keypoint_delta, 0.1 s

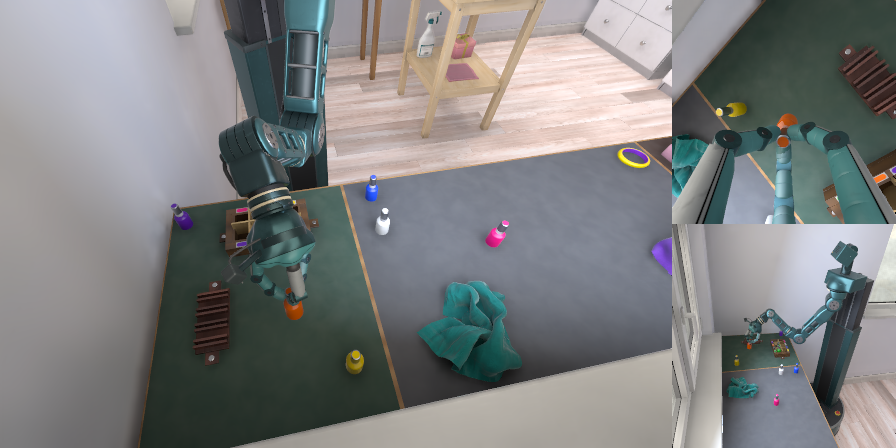R -82 485 217, 3 95 -31, -50 29 82, 10, tips 0 -13 151, 12 7 151, -12 7 152. Base. Camera 622, -1 80 59, 100 1 0

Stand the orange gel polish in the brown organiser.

R477500547498501499494504515t500523486i470482475m530482475 B500500500
